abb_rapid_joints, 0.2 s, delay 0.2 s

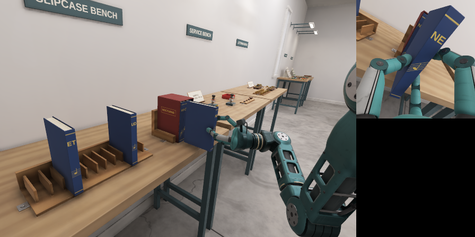R joints 82 6 110 95 -98 25, 365 -343 107, 92 -38 3, -38 -92 0, 42, tips 0 -16 153, 32 18 153, -30 18 153. Torso joints 580. Base. Camera 336 354 377, 23 -92 -32, -97 -26 5
MoveAbsJ [82.0,6.2,109.7,95.3,-98.0,25.3], vmax, fine, tool0;
g_MoveTo 42.2;
Set_thumb [0.0,-16.4,152.5];
Set_index [31.7,18.3,152.7];
Set_middle [-30.4,17.6,153.0];
Set_torso [579.7];
Set_base [0.0,0.0,0.0];

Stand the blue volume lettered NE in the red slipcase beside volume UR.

MoveAbsJ [86.4,15.0,97.1,96.6,-101.9,21.8], vmax, fine, tool0;
g_MoveTo 27.1;
Set_thumb [0.0,9.9,137.4];
Set_index [26.0,15.5,151.1];
Set_middle [-24.6,13.7,151.8];
